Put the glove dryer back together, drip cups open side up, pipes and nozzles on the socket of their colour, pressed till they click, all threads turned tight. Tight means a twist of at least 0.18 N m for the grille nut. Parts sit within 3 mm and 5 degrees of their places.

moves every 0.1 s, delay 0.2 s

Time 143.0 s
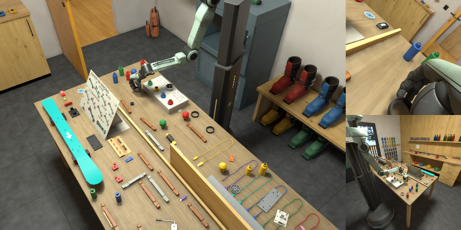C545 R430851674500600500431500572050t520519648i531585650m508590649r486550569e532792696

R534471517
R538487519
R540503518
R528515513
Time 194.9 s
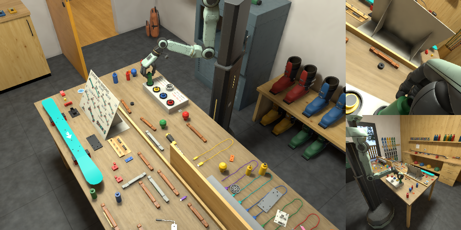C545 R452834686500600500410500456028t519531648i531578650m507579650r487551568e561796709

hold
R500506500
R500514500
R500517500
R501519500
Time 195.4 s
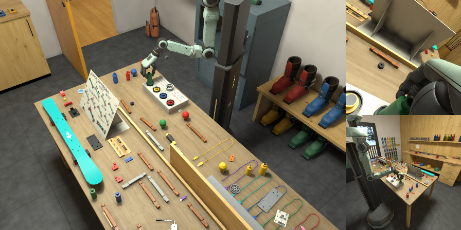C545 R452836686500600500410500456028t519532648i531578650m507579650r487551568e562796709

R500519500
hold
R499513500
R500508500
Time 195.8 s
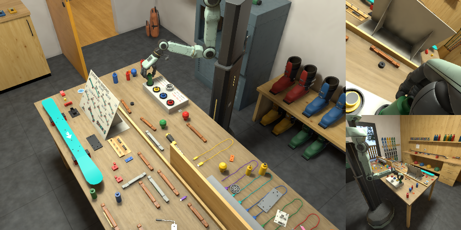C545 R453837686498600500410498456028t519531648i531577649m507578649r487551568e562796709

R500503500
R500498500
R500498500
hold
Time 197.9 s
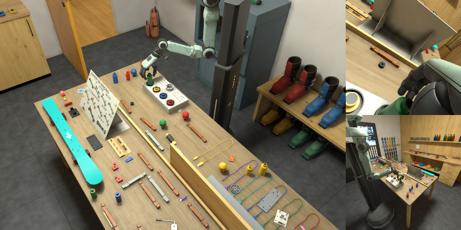C545 R453835686500600500410500456050t519521649i531591650m508591650r487548579e561796709

R491466508t500498500i500502500m500502500
R479476518t500497500i500503500m500503500
R467490528
R462497533
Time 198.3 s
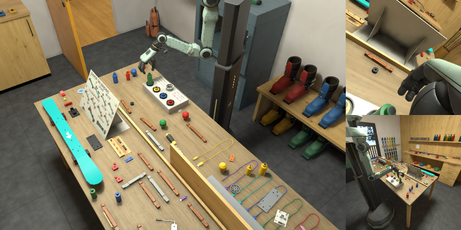C545 R448822690499600500410499456053t519520648i531592650m508592650r487548579e553796709

R462499534
R465503534
R467507535
R470513536
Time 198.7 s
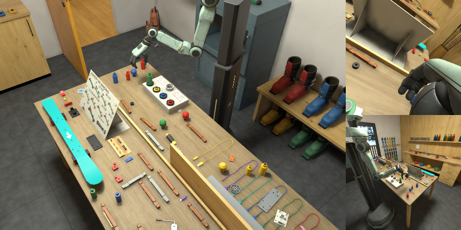C545 R431822705500600499410500456056t519519648i531594650m508594650r487548579e536794712

R472518536
R475523536
R478526535
R479528535
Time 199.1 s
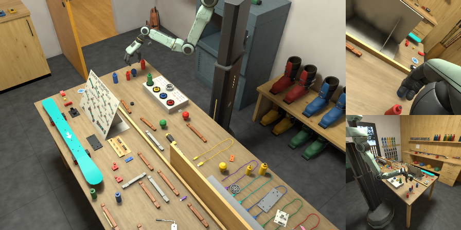C545 R419830722501600499410500456056t519519648i531594650m508594650r487548579e524791718

R480529534
R481530532
R483532529
R488534521
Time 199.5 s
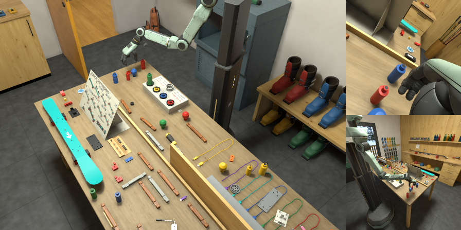C545 R410842737501600499410500456056t519519648i531594650m508594650r487548579e515786725

R493535512
R497531505
R499524501
R501513499
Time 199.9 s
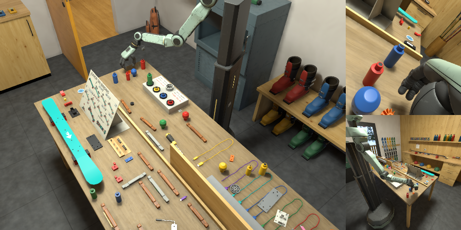C545 R406857744500600499410500456056t519519648i531594650m508594650r487548579e508782729

R500504499
hold
hold
R502507500
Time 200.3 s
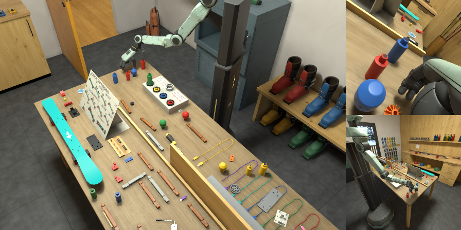C545 R406861744500600500410500456056t519519648i531594650m508594650r487548579e507781730

R503513501
R502513501
R500509500
R500505500
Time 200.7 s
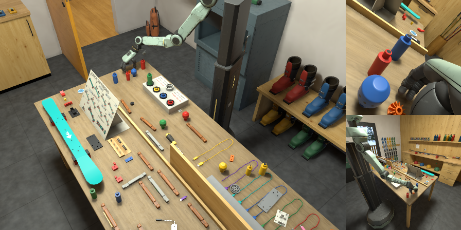C545 R407865744500600500410500456056t519519648i531594650m508594650r487548579e507781730

R500502500
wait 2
Rt500504500i500497500m500496500
Rt500506500i500495500m500495500
Ri500495500m500495500
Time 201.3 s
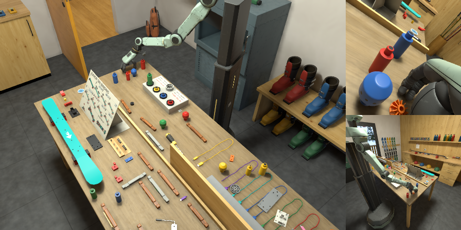C545 R406866744500600500410500456056t519519648i531594650m508593650r487548579e506781730

Rt500504500i500495500m500495500
Rt500503500i500495500m500495500
Rt500503500i500495500m500495500
Rt500503500i500495500m500495500
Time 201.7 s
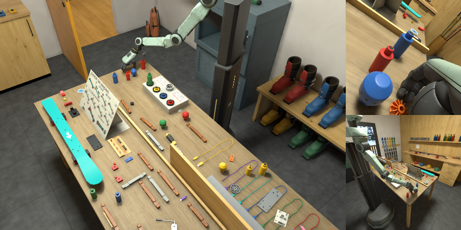C545 R406866744500600500410500456043t520525649i531587650m508587650r487548579e506781730

Rt500504500i500495500m500495500
Rt500504500i500495500m500495500
Rt500504500i500495500m500495500
Rt500499500i500495500m500500499
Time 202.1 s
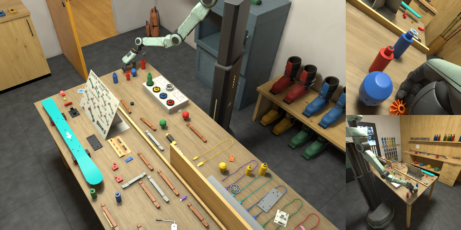C545 R406866744500600500410500456033t520528649i531581650m508581650r487548579e506781730

Ri500495500
Rt500506499i500499499m500497499
Rt501512498i499498499m500494499r500500497
Rt501510498i499499499m500495499r500500496
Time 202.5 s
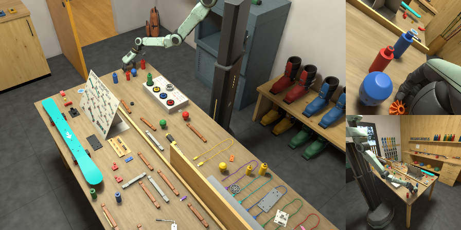C545 R406866744500600500410500456032t520527649i531576650m508580649r487548579e506781730

Rt501509498i499497499
Ri499496499m500495499r500500497
Rr500500497
Rr500500497
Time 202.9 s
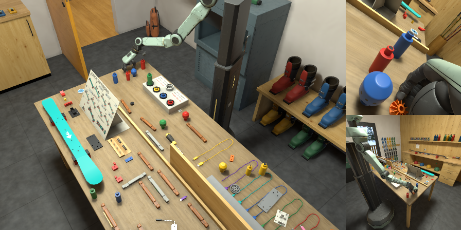C545 R406866744500600500410500456028t520531648i531578650m508578650r487548576e506781730

Rt500509498m500495498r500501497
Ri499495499r500501497
R500494500r500501497
R500484500t501510498m500495498r500501497
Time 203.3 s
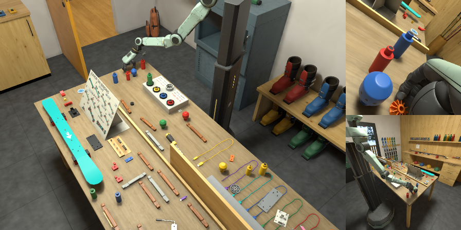C545 R406866744500600500410500456028t520531648i531577650m508578650r487549571e506781730

R500471500
R499458499500501500500t501511498m500494498r500502498
R502456493500503500500t501512498i499494499
R508463483500505499500i499494498
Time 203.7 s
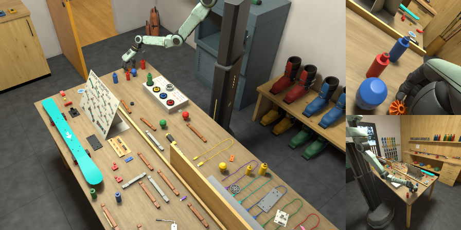C545 R406856744499600500410500456028t520530648i531577650m508578650r487550568e510783728

R513469475499506499500
R517471468499506500500t501512497
R521473462500507500500
R523474460500507499500
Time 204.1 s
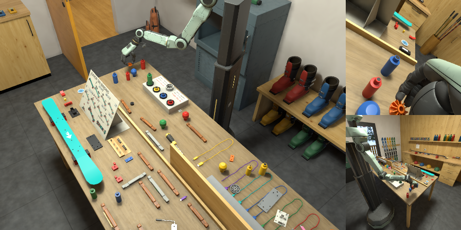C545 R410840736499600500407499464027t520531649i531577650m508577650r487552567e519789721

R524475460500506499500
R526478460499506499500
R529481460499507499500
R531483460500507500500
